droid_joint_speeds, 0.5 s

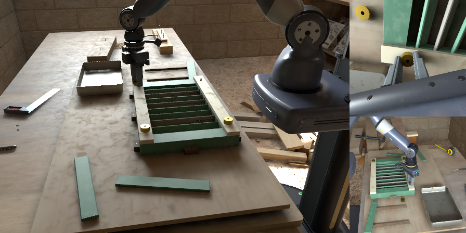R joints 23 55 72 0 53 130, 547 -210 93, -1 0 -100, -45 89 1, 23. Torso joints 519. Base. Camera 564 835 520, -13 -87 -48, -99 15 0

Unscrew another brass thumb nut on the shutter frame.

[0.00, 0.00, 0.00, 0.00, -0.01, -1.98, 1.00, 0.000, 0.000, 0.000, 0.000]
